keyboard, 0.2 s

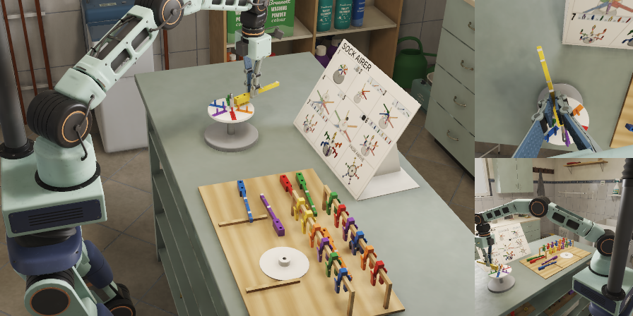R 47 994 1855, 0 100 0, 63 0 -78, 7. Base. Camera 1980, 0 55 83, 100 0 0

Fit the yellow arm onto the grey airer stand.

> f4 x7
